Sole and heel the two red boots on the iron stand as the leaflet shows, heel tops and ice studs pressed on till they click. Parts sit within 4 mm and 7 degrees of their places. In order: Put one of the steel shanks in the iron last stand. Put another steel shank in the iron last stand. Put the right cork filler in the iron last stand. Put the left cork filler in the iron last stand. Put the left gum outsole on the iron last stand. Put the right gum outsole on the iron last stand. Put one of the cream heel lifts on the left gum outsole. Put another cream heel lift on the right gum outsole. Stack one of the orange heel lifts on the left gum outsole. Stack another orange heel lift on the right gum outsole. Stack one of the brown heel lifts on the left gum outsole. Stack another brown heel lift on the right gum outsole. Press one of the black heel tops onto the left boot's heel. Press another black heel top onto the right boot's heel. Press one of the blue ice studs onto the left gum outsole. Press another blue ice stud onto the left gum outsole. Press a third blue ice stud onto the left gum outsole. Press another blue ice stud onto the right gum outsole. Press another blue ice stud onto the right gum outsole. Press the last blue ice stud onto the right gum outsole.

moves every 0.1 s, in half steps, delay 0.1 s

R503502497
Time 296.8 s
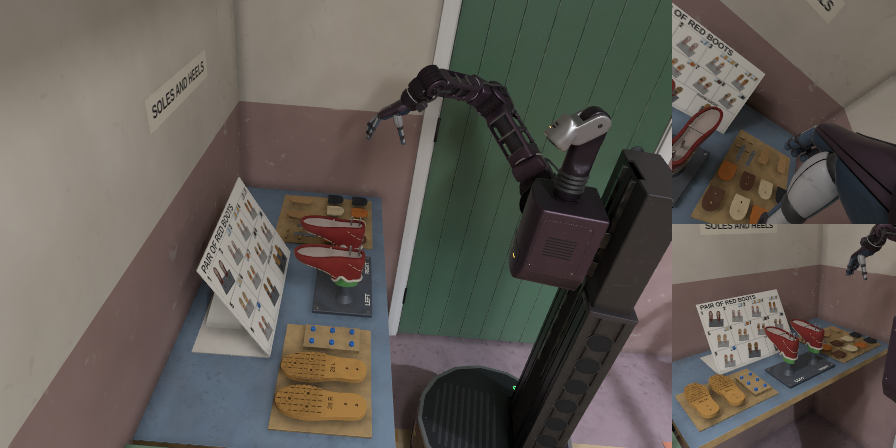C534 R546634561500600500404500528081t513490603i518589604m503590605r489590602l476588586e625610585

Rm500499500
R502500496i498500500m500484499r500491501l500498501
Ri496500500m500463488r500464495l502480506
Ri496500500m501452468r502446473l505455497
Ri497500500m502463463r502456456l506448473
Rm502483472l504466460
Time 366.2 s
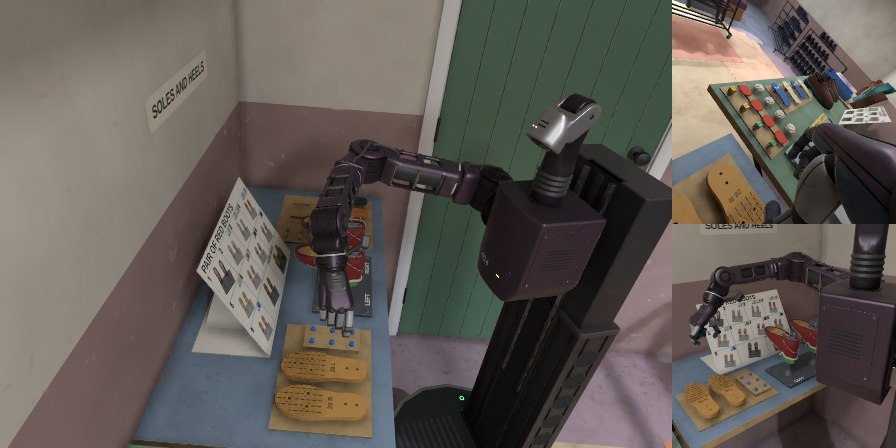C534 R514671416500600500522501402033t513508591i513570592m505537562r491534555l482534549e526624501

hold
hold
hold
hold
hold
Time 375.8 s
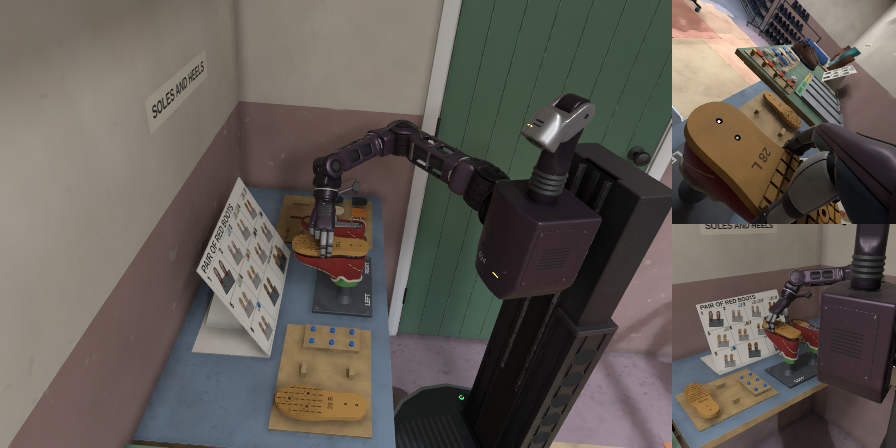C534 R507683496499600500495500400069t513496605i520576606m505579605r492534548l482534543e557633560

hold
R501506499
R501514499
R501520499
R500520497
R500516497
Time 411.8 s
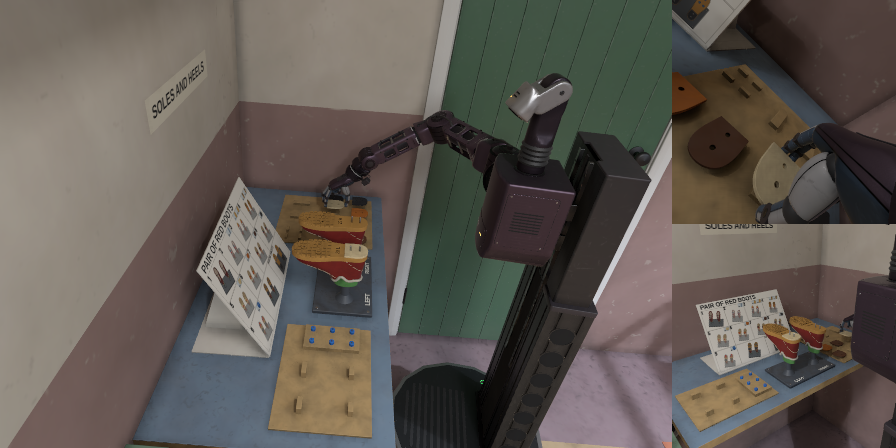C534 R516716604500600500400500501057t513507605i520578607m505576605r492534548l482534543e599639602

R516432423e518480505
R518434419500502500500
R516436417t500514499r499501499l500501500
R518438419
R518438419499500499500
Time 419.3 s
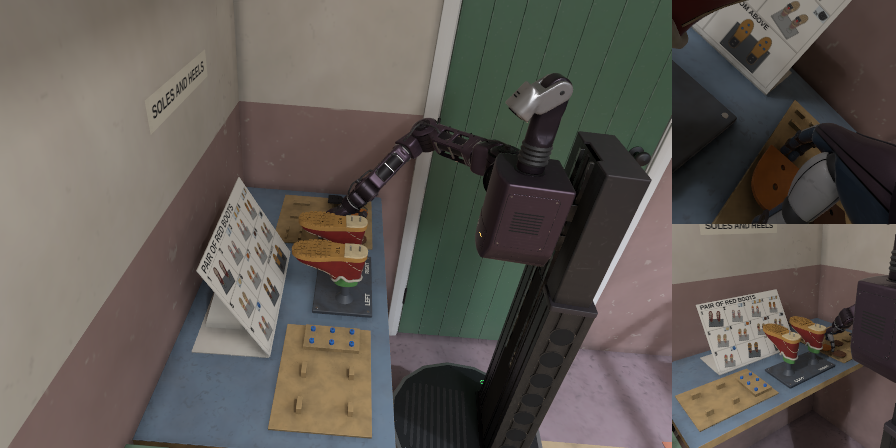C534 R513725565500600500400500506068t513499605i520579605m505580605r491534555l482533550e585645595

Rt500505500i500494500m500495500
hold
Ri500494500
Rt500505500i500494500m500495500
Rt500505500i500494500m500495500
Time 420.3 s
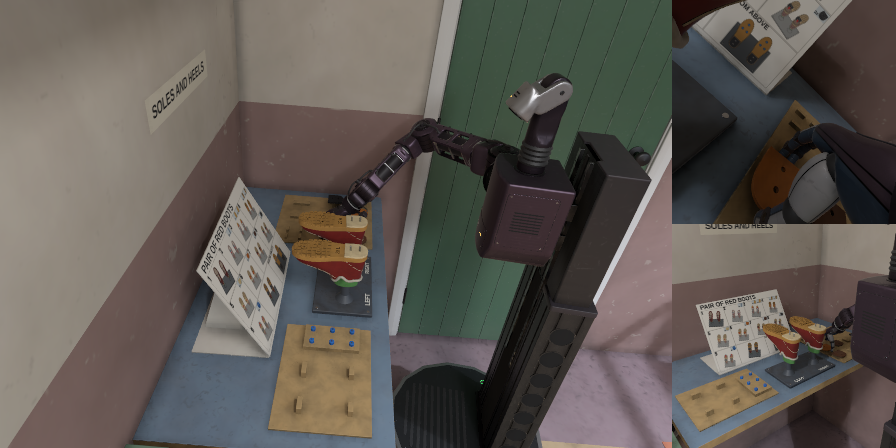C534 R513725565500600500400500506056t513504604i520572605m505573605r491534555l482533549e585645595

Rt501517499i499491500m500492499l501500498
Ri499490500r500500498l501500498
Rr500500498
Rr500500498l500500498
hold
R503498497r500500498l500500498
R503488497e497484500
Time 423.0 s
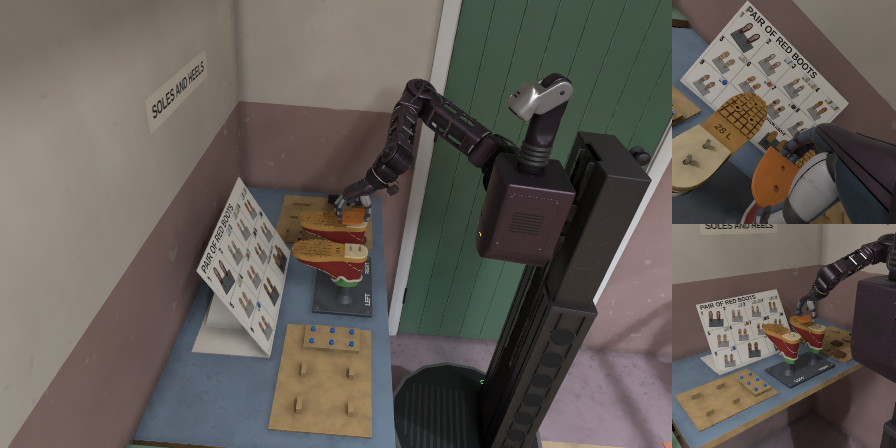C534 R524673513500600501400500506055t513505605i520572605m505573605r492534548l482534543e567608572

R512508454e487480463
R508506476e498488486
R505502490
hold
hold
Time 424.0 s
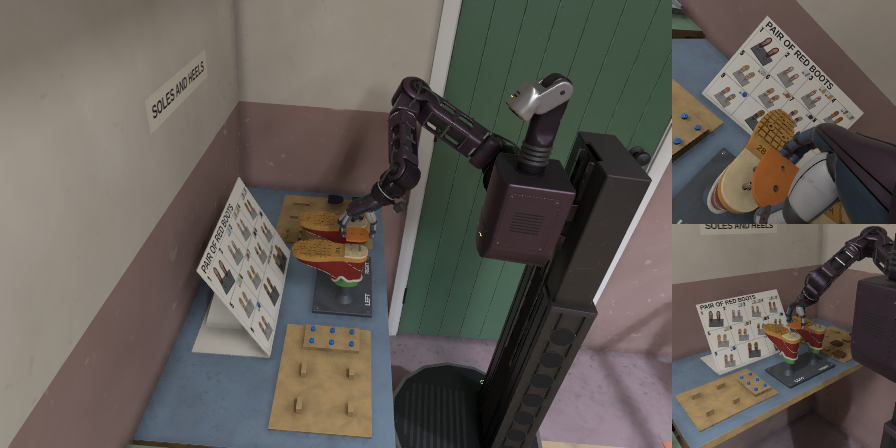C534 R526675498501600499400501507055t513505605i520572605m505573605r492535547l482535543e560603556

R502520487e498500491
R500518497e500506506
R501512499
R503510497
R503510497
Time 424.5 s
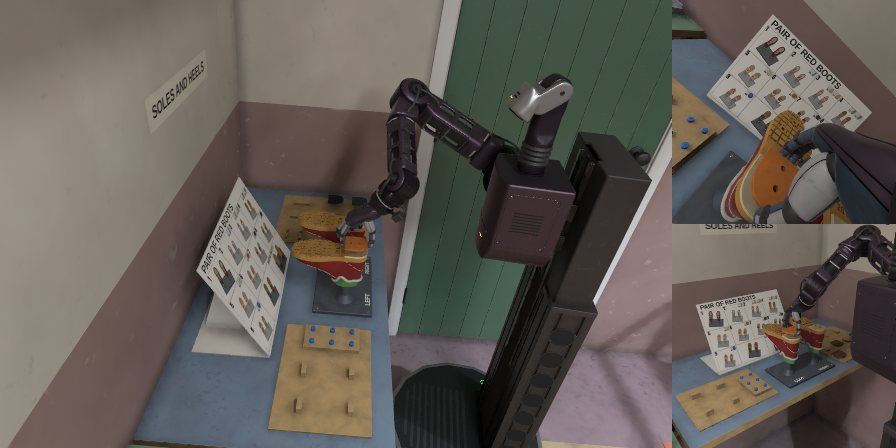C534 R526679494501600499400501508055t514505605i520572605m505573605r492535547l482535542e559602550

R501512499
R501512499
hold
hold
Rt500516499i500491499m500493500r500501500
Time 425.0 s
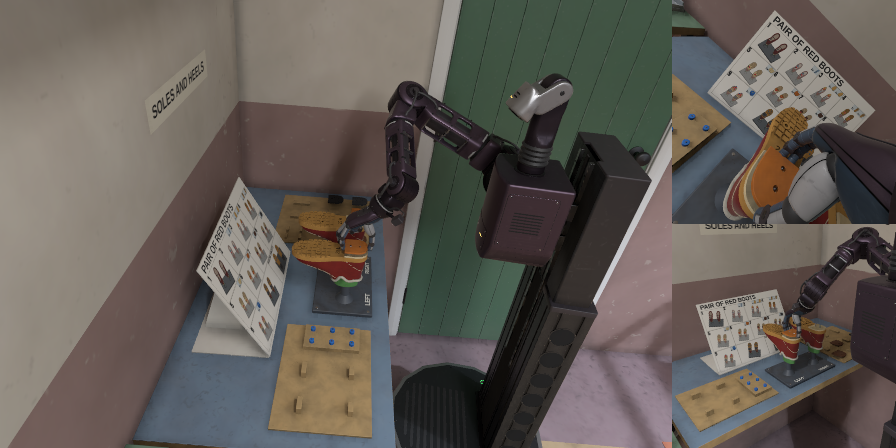C534 R526681495501600499400501508055t514505605i520572605m505573605r492535547l482535542e558604550

hold
R502502496
R502504496
R502506496
R501508499
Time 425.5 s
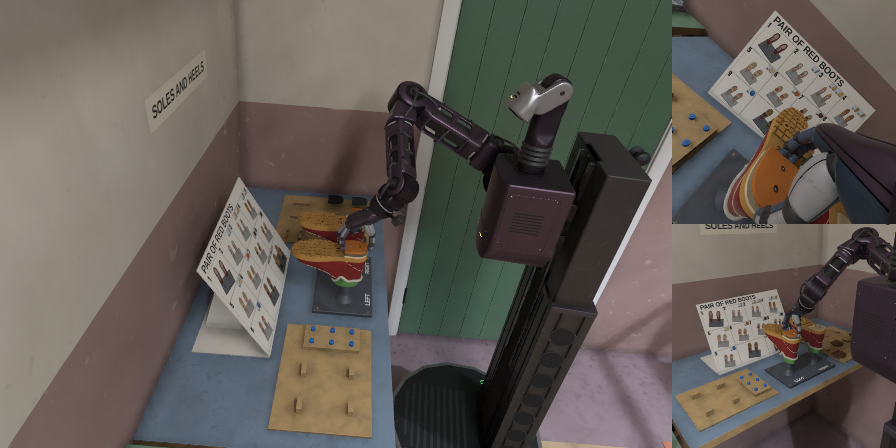C534 R526682494501600499400501508055t513505605i520572605m505573606r492536547l482535542e558604550

R501510499t500512500i499493500m500494499
Rt500504500i500498500m500498500
Rt500499500i500501500m500501500
Rt500497500i500503500m500504500
Rt500495500i500505500m500505500
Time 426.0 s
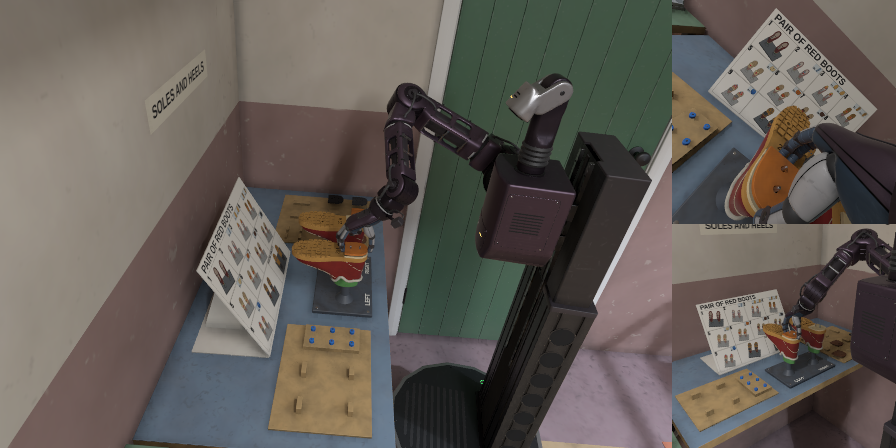C534 R526683494501600499400501508057t513503604i520573605m505573606r492536547l482535542e557605550

Rt500495500i500507500m500506500r500500503l500499503
Rt500498500i500505500m500504500r500499503
Ri500502500r500498506l501498505
R503498497r500499503l500499502
R503482497r499500503
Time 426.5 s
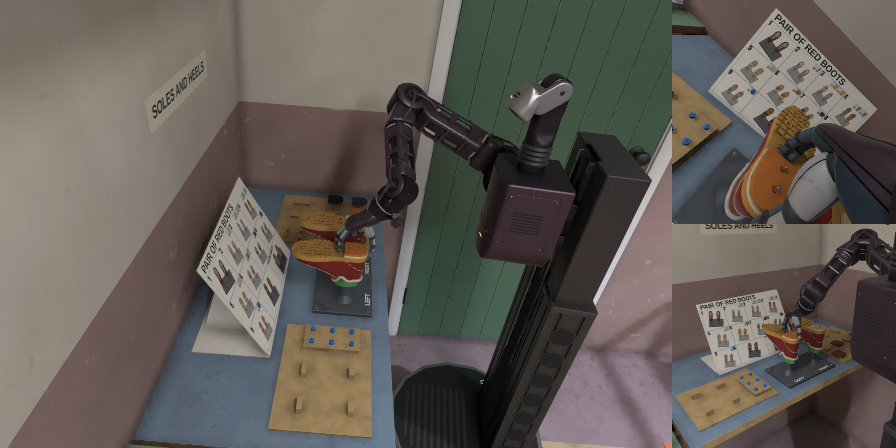C534 R526683494501600499400501508069t513499604i520580605m506580606r492535550l482534546e557605550

R501462501m500500499r500500502l500500501
R506456527
R509460557i500501500r500500502e545474573
R511470583l500500501e557484592
R512482595r500500501l500500501e564500602
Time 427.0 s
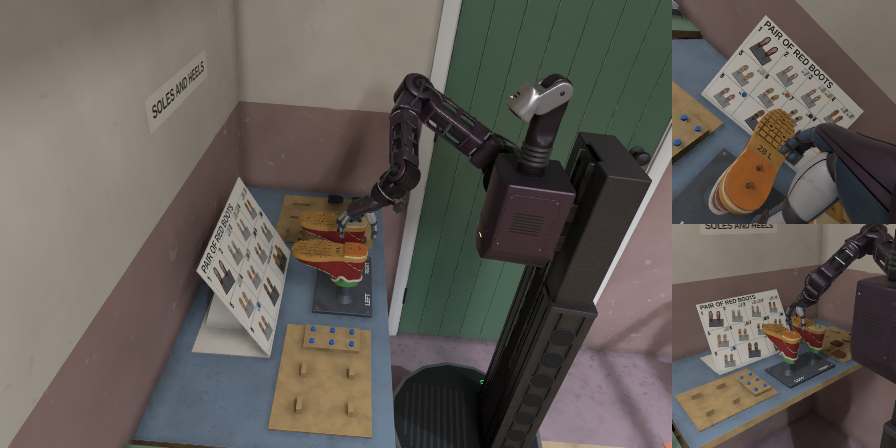C534 R527674501500600499400500508068t513499604i520580605m506580605r492534554l482533548e563599557

R513490600r500499501l500500501e571510603
R511494601l500500501e578518600
R513498600e579540601
R513504600l501500501e584560600
R513516600503498500500e584576591
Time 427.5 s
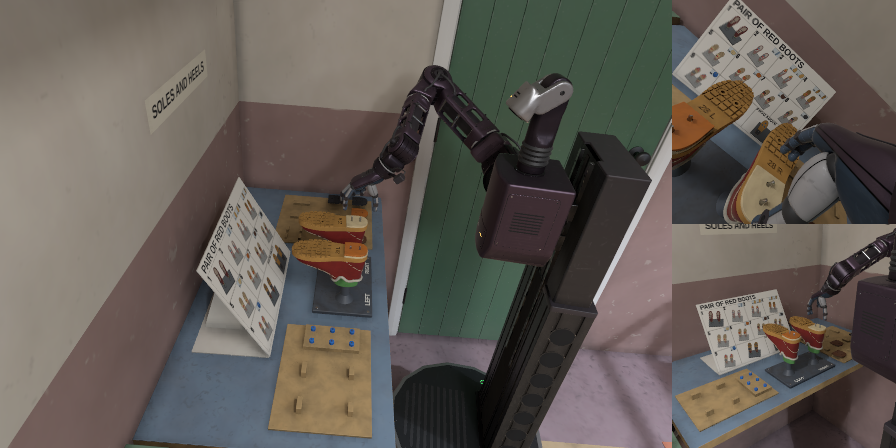C534 R529671529500600498400500508069t513499604i520580605m506580605r492534556l482533549e582602583

R511526598e585580577
R510534597e584578562
R510540594
R512548590
R512554584e568560527
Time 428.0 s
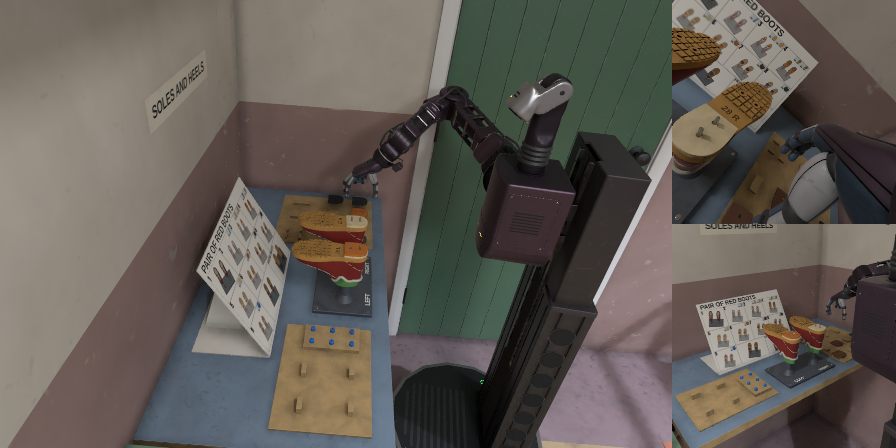C534 R532678556500600499400500507069t513499604i520580605m506580605r492534556l482533550e603621601

R511558583e557554518
R509562581e549542512
R509566578501498501500e539534507
R509566578
R509566578
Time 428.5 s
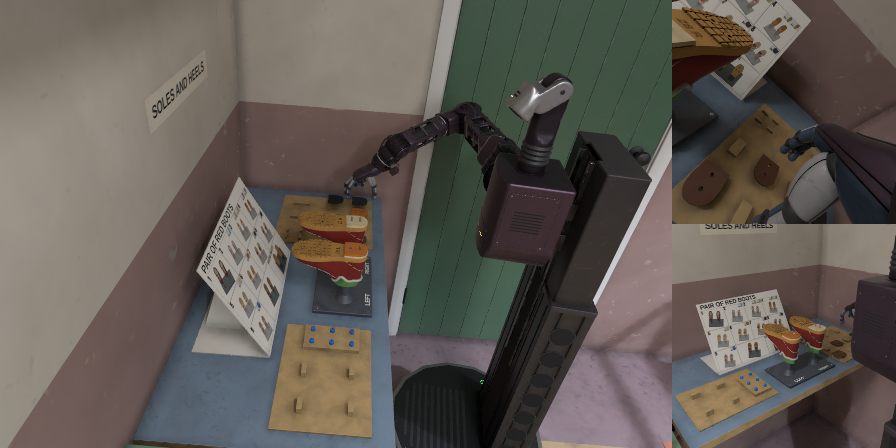C534 R534694580500600499400500506069t513499604i520580605m506580605r492534556l482533550e618634606

R511568577
R511564571
R510558564
R508546547503500500500
R506530530503498500500
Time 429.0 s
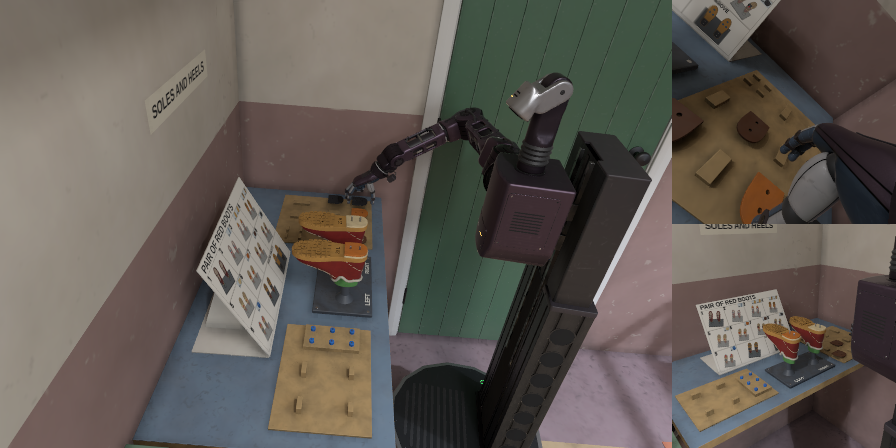C534 R537712601500600499400500506069t513499604i520580605m506580605r492534556l482533550e621638606

R504516513e489510497
hold
hold
hold
hold
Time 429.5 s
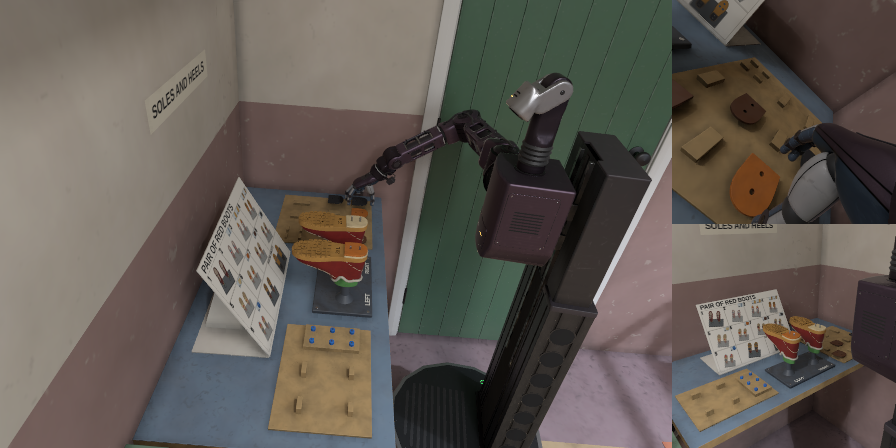C534 R537716606500600500400500505069t513499604i520580605m506580605r492534556l482533550e620639606

hold
R503500492
R502502490
hold
hold
hold
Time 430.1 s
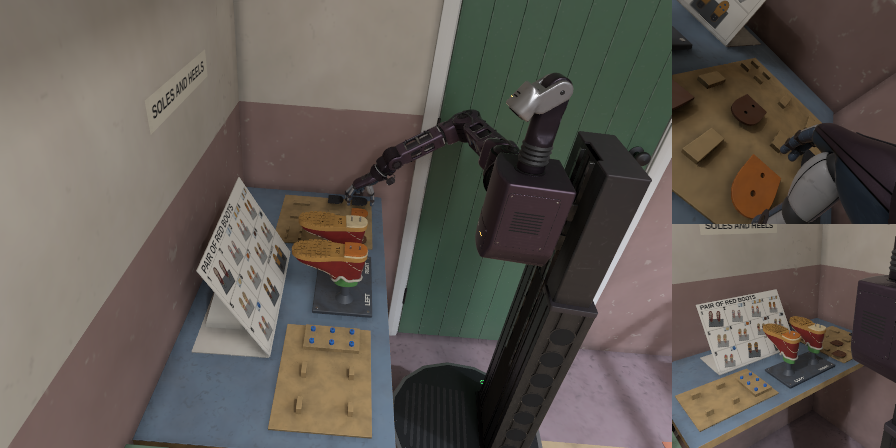C534 R537716606500600500400500505069t513499604i520580605m506580605r492534556l482533550e620639606

R505516487499502499500
R508532482
R506536486
R503534489
R503526492
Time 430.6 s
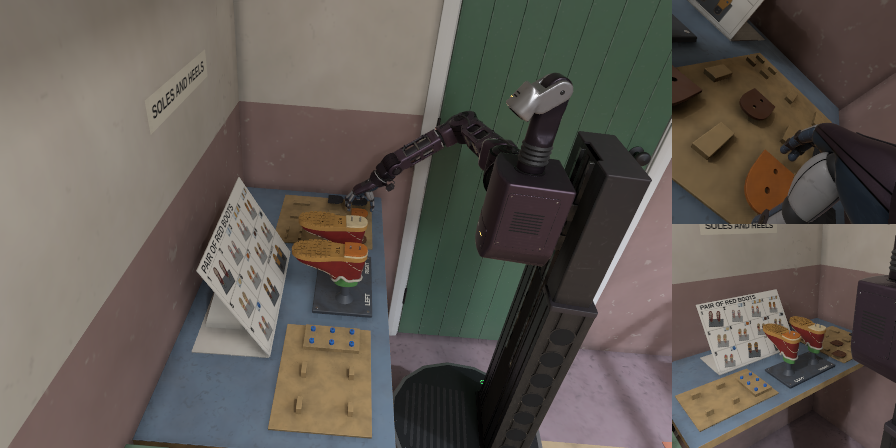C534 R538722604501600500400501506069t513499604i520580605m506580605r492534556l482533550e618641605

R505516493
hold
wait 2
Rt499505500i500494500m500494500
hold
Rt500505500i500494500
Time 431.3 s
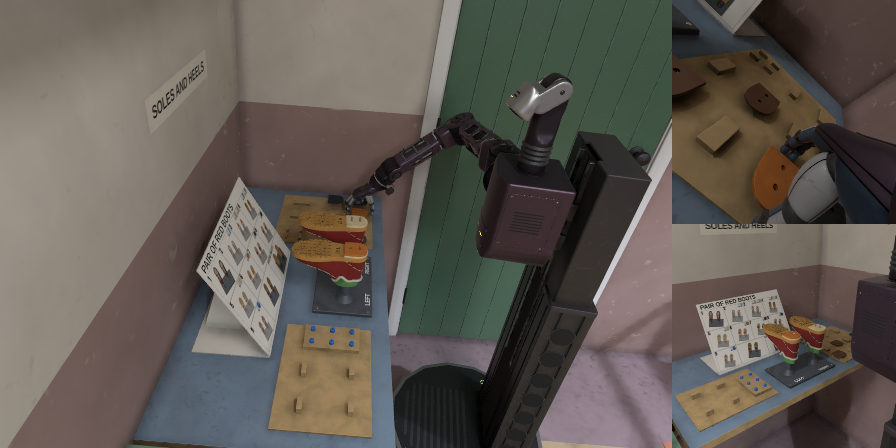C534 R538725604501600500400501506067t513500605i520579605m506579605r492534556l482533550e616642605

Rt500505500i500494500m500495500
Rt500501500i500494500m500495500
Ri500499500m500499500
Rt500508500i499498500m500499500r500500499
Rt501516500i499496500m500497500r500500497l500500498
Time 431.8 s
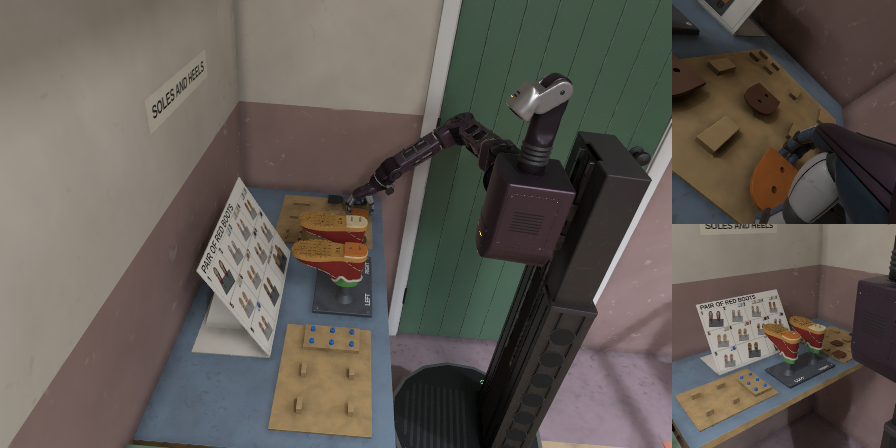C534 R538725604501600500400501506058t512502604i520572605m506572605r492534556l482533550e616642605

Rt501518499i499493500m500494499
Rm500493499
Rt501516499i499490500m499491499r500500498l501500498
Rr500500498
Rr500500498l500500498
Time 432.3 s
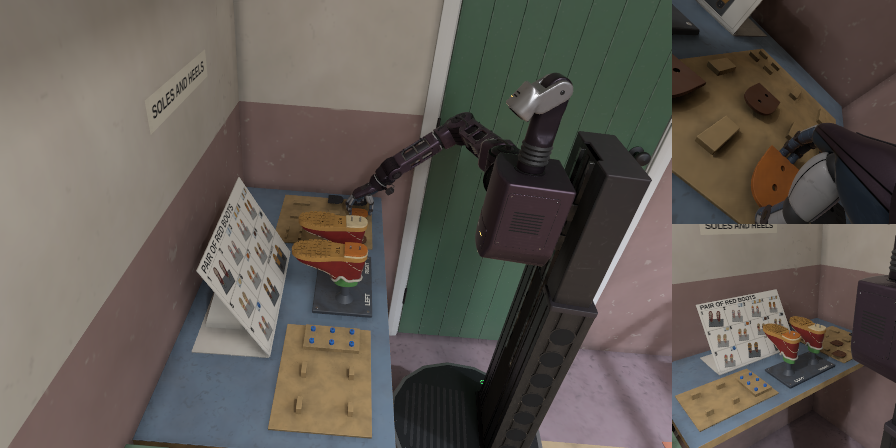C534 R538725604501600500400501506055t513506605i520573605m505573605r492533552l482533547e616642605

hold
Ri500491500m500492499r500500498l500500498
hold
hold
R503502494t500516499r500501498l500501498
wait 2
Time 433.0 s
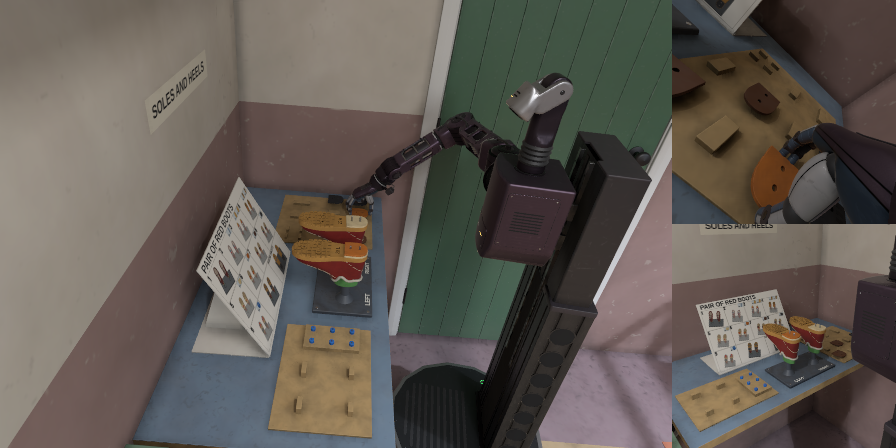C534 R538725604501600500400501506055t513505605i520573605m505573605r492534549l482534544e616642605

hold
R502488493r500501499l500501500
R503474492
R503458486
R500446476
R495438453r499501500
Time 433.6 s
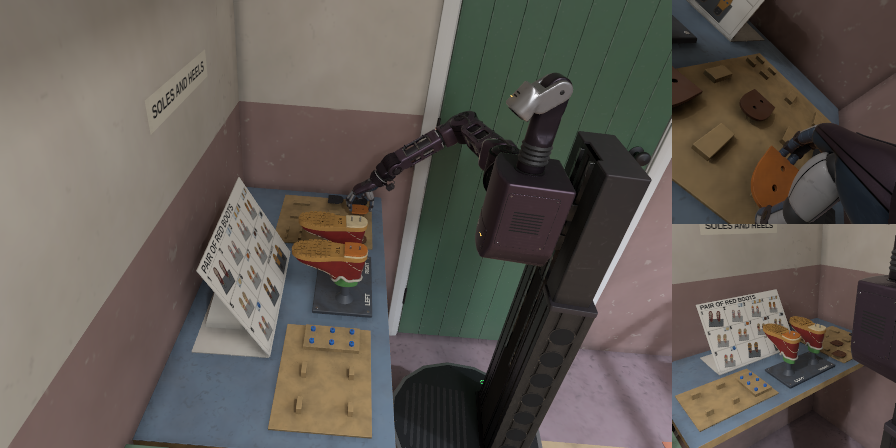C534 R538719604501600500400501506055t512505605i520573605m505573605r492535547l482535543e619640606

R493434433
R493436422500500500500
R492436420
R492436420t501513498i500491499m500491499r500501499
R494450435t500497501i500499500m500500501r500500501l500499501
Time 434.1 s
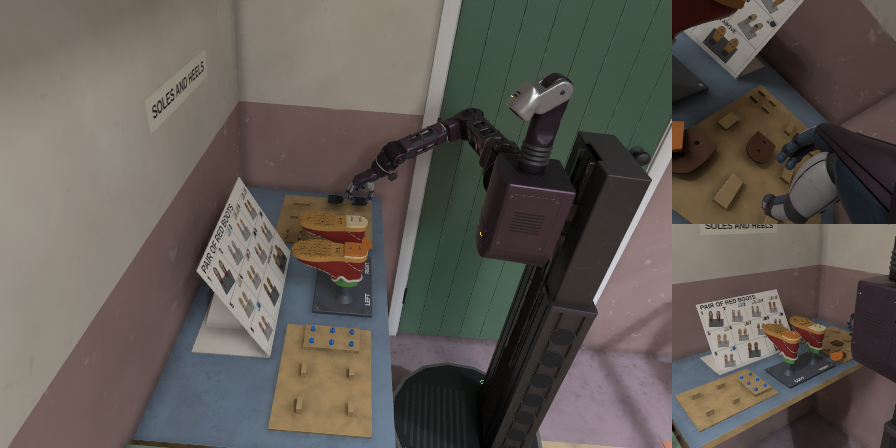C534 R535701587500600500400500506034t513519604i520565605m505566604r491536547l482535543e621638606

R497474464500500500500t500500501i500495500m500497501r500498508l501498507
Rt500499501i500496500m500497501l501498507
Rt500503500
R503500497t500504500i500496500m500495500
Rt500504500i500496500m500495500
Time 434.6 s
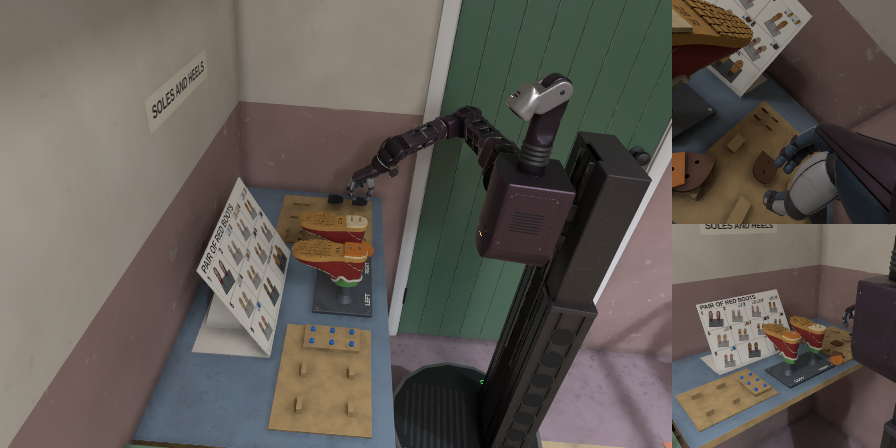C534 R534695579500600500400500506025t513521604i520558605m505560605r491534555l482533550e618636606

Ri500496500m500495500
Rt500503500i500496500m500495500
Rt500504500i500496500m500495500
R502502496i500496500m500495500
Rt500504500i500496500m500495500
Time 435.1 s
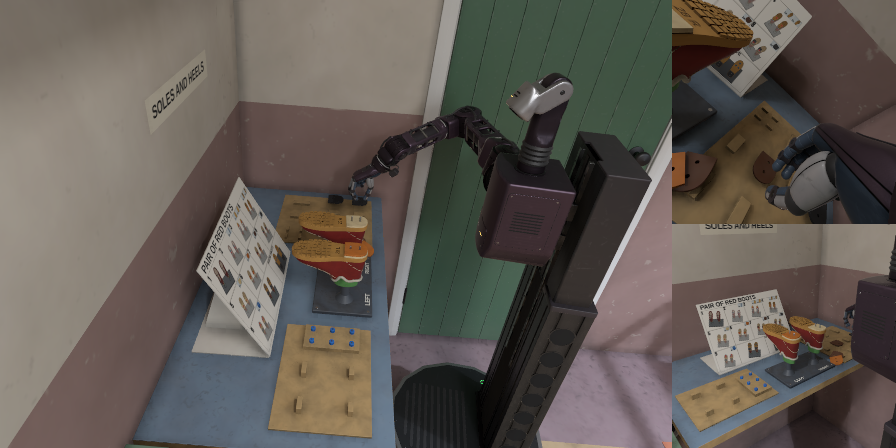C534 R534694579500600500400500506014t513526604i520552605m505553605r491534555l482533550e618636606

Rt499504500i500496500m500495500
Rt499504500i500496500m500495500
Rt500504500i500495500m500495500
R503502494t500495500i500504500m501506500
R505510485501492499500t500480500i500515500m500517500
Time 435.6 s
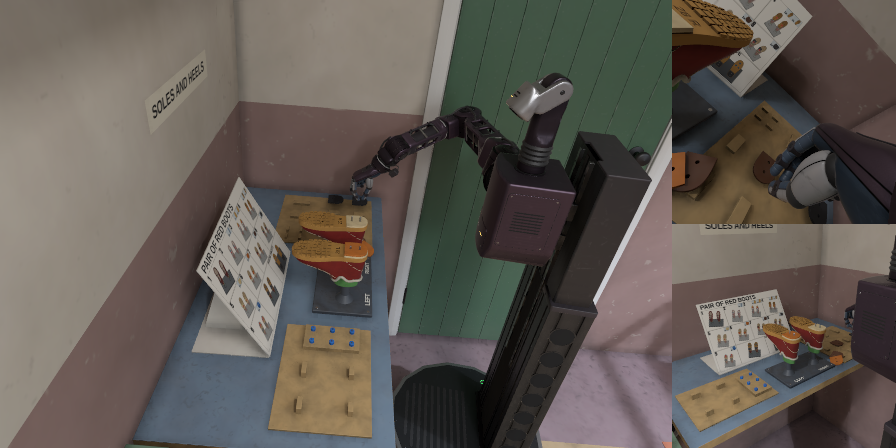C534 R534694579500600500400500506001t512532605i520546605m505545605r491534555l482533550e618636606

R505520473502484496500t500469500i501531500m500530500
R504528466503476492500t500474500i500527500
R506530465503470489500m500517499
R507530463503468489500
R507530463503468492500i500502500m500504500
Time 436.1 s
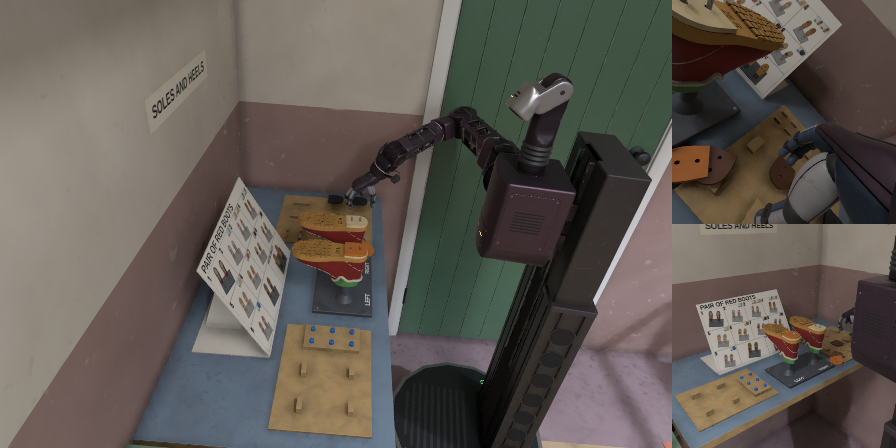C534 R535700573506600502401506489060t512503605i520576606m505574605r491534555l482533550e614637605

R506530462505468490500
R507528463505468490500
R507528463506468492500
R507530463506468492500
R507530461507468490500
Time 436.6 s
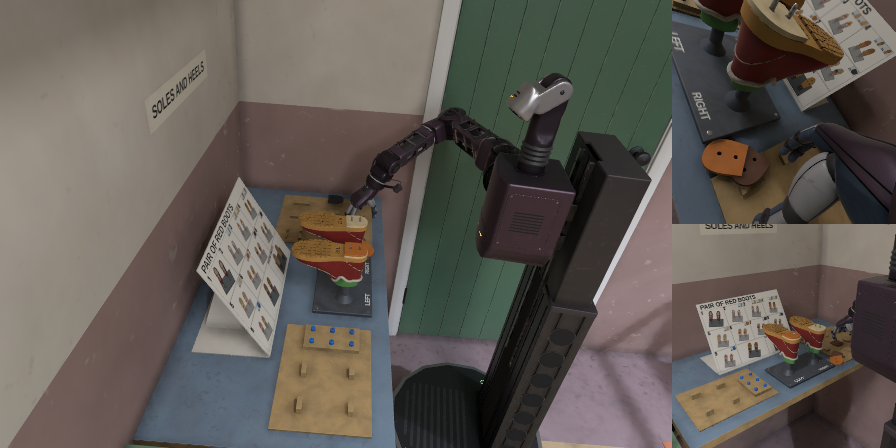C534 R537707565513599510409515460065t512501605i520578606m505579605r491534555l482533550e605638603

R507530461509468492500e458500487
R507526466506474495500e464500487
R507522472504482496500
R505514482503490497500
hold
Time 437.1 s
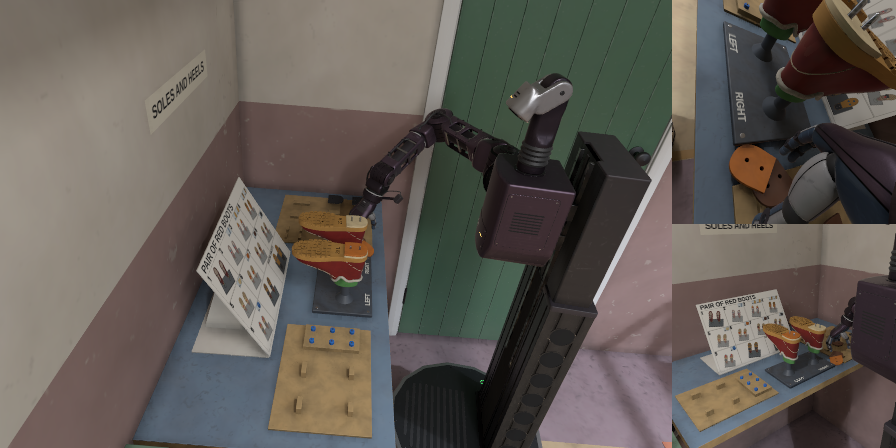C534 R538715556515597519424524440065t512501605i520578606m505579605r491534555l482533550e595638600

hold
hold
R499518490
R494534484
R495542486
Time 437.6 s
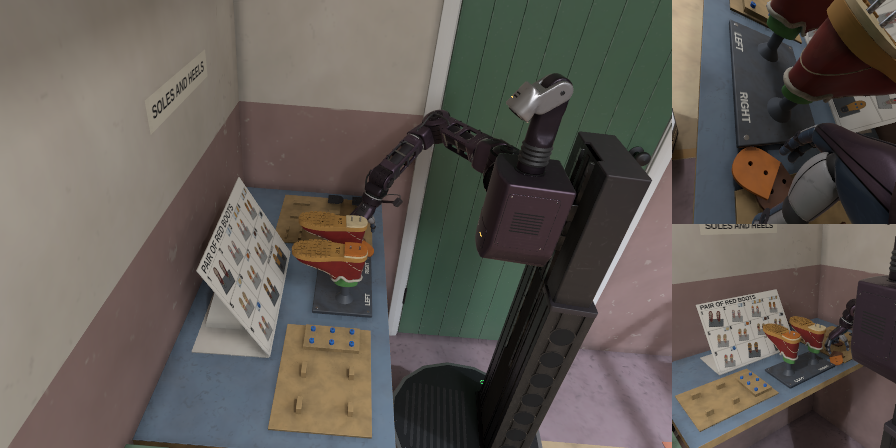C534 R537718555516597520425525439065t512501605i520578606m505579605r491534555l482533550e594639599

R498540491
R502528496
R504516496
R504508496
hold
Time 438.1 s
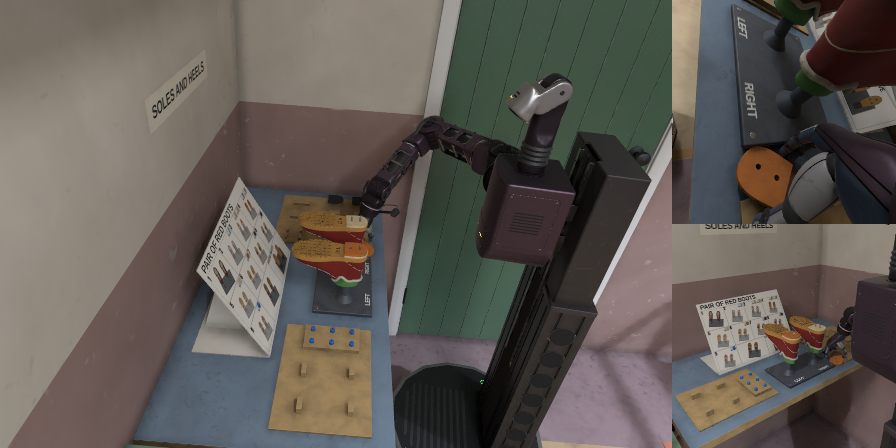C534 R537725554516597520425525439065t512501605i520578606m505579605r491534555l482533550e590643598

R502502496
Rt500504500i500496500m500495500
hold
R503502497i500496500m500495500
Rt500504500i500496500m500495500
Ri500496500m500495500
Rt500504500i500496500m500495500
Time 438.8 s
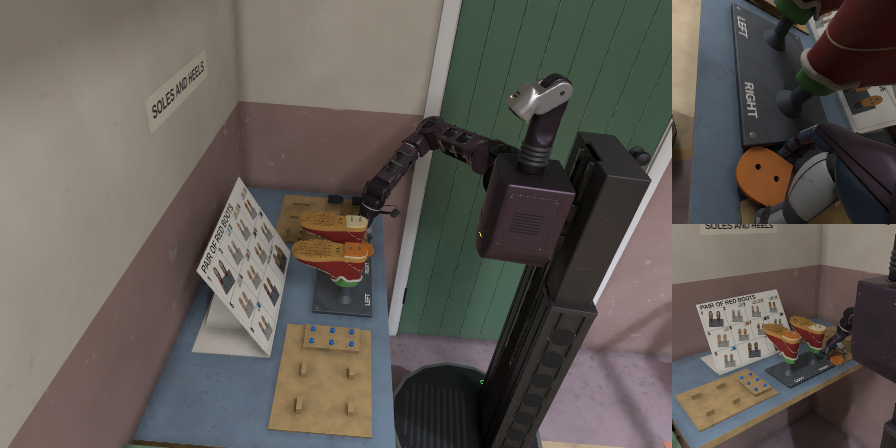C534 R536725554516597520425525439056t513505605i520573606m505573605r491534555l482533550e590644597

Ri500496500m500495500
Rt500499500i500495500m501500500
Rt500503500i500499500m500498500
Rt500511500i499497500m500496499r500500498l500500498
Rt501518498i499495499m500493498
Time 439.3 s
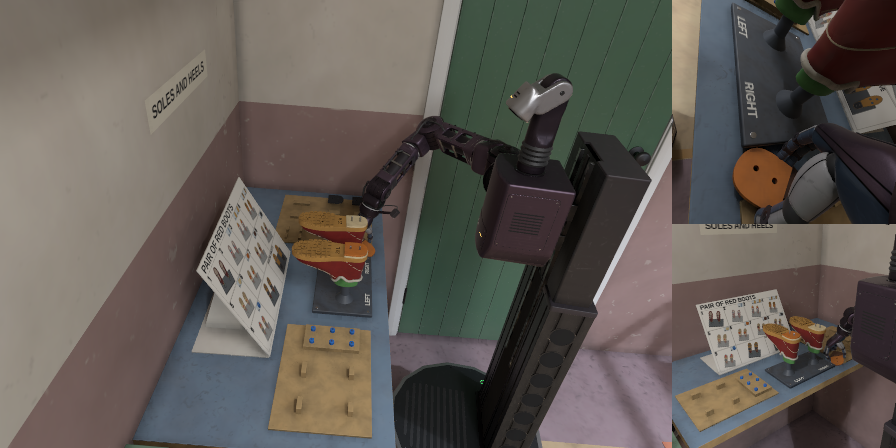C534 R536725554516597520425525439052t513505605i520569606m506570606r491534555l482533550e590644597

Rr500500497
Ri500492499m500491498l501500498
Rr500500498
Rr500500498l501500498
Rr500500498l500500498
hold
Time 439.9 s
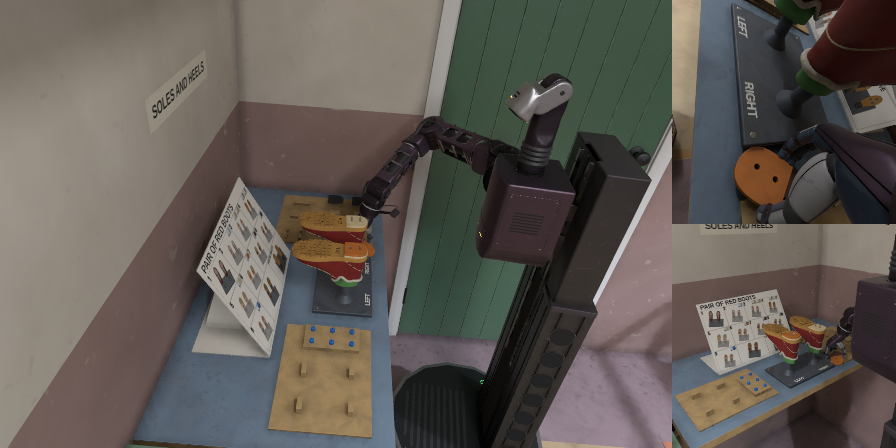C534 R536725554516597520425525439049t513507604i520569605m506569605r491534551l483533546e590644597

Rr500500498l500500498
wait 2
R503500497r500501498l500501499
R503496497
R503492497
R503486497
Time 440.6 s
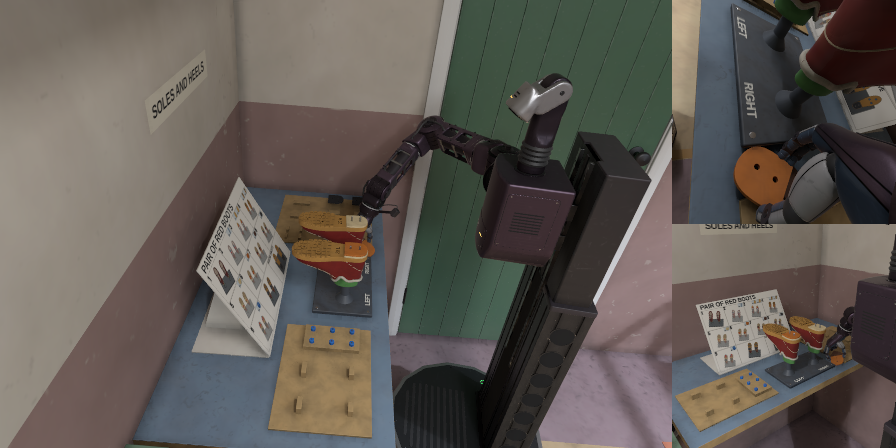C534 R536725554516597520425525439049t513507604i520569605m506569605r492534548l482534544e590643598

R503478497
R503468497500498500500
R503448497497492500500
R504430496494486500500
R504416496493480501500
